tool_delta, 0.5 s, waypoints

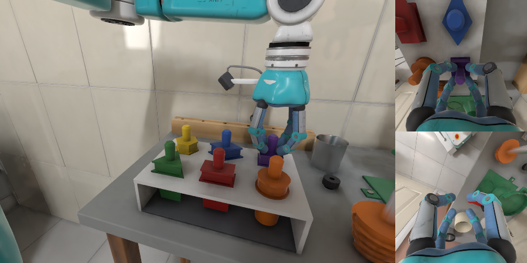R 360 17 22, 0 100 1, 57 -1 82, 32, tips 0 -23 123, 23 0 123, 0 23 123, -23 0 123. L 132 145 286, 1 100 -1, -44 1 90, 25, tips 0 20 122, 19 0 122, 0 -19 122, -18 0 122. Base. Head 44 23. Camera 246, 0 39 92, 100 0 0

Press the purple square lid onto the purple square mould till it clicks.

R500500500500500500501t500500499i500500500m500500500r500500500 L501499485500500500508t500502500i504500501m500495501r496500501 B500500500 E500500
